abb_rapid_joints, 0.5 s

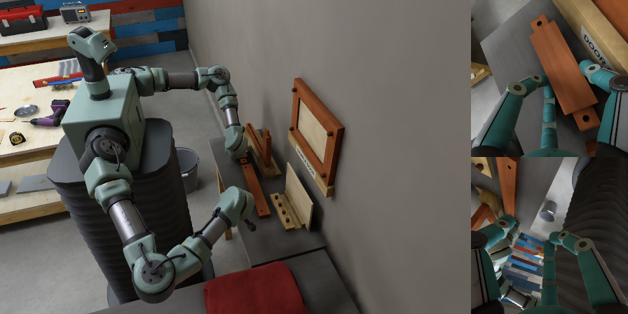R joints 50 65 -57 118 129 -81 -121, 382 -201 969, -7 64 -76, -99 -11 0, 37, tips 0 -62 147, 7 4 147, -8 4 147. L joints 82 19 -126 96 108 -113 -52, 444 249 818, 2 64 -77, 100 5 7, 31, tips 0 55 146, 7 -4 148, -6 -3 147. Torso joints 416. Base. Camera 366 -965 1841, 5 76 -65, 99 -11 -5
T_ROB_R: MoveAbsJ [50.2,65.1,-56.8,118.0,128.9,-80.6,-120.9], vmax, fine, tool0;
T_ROB_R: g_MoveTo 36.6;
T_ROB_R: Set_thumb [0.0,-62.1,146.7];
T_ROB_R: Set_index [7.3,4.0,146.7];
T_ROB_R: Set_middle [-7.7,3.8,147.1];
T_ROB_L: MoveAbsJ [82.0,18.9,-126.1,96.5,108.3,-113.3,-51.9], vmax, fine, tool0;
T_ROB_L: g_MoveTo 30.5;
T_ROB_L: Set_thumb [0.0,54.9,146.5];
T_ROB_L: Set_index [7.1,-3.7,147.6];
T_ROB_L: Set_middle [-6.0,-3.4,147.4];
Set_torso [416.1];
Set_base [0.0,0.0,0.0];

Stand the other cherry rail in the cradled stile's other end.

T_ROB_R: g_MoveTo 36.4;
T_ROB_R: Set_thumb [0.0,-62.1,146.8];
T_ROB_R: Set_index [7.3,3.6,146.5];
T_ROB_R: Set_middle [-7.3,3.6,146.8];
T_ROB_L: MoveAbsJ [82.1,19.0,-126.0,96.0,108.3,-113.3,-52.5], vmax, fine, tool0;
T_ROB_L: g_MoveTo 38.0;
T_ROB_L: Set_thumb [0.0,24.9,141.6];
T_ROB_L: Set_index [-24.4,13.6,120.4];
T_ROB_L: Set_middle [23.8,13.9,121.1];
Set_base [0.0,-0.1,0.0];
